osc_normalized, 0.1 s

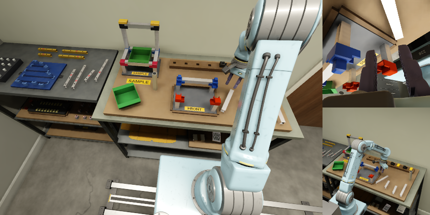R 522 -80 136, -25 12 -96, -59 -81 5, 28. Base. Camera 10 192 658, 54 6 -84, 10 -99 0

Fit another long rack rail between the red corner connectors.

[-0.007, -0.024, -0.086, 0.028, 0.016, 0.072, 0.21, 0.000, 0.000, 0.000]
